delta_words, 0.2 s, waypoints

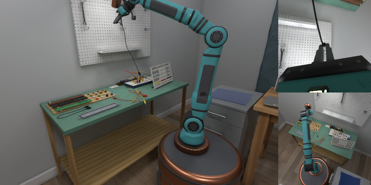R -162 -95 1261, -66 59 47, -44 21 -87, 10. Base. Camera 1252, -1 34 94, 100 2 0

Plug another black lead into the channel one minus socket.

R right 0 close 3 B500500500
